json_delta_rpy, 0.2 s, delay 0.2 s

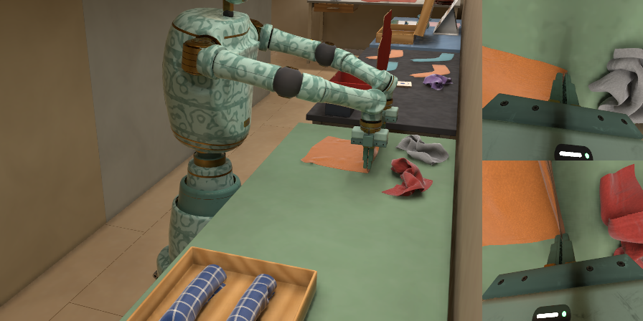R 620 -133 829, 1 0 -100, 100 0 1, 2. L 624 138 828, 0 -1 -100, 100 -3 0, 3. Base. Camera 803 -1813 1512, -32 87 -38, 94 35 0

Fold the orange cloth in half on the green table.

{"right": {"position": {"x": 3.2, "y": 1.2, "z": 0.4}, "grip": 0.16}, "left": {"position": {"x": 3.1, "y": 0.6, "z": 1.4}, "rotation": {"roll": 0.4, "pitch": -0.2, "yaw": 0.5}, "grip": 0.17}}
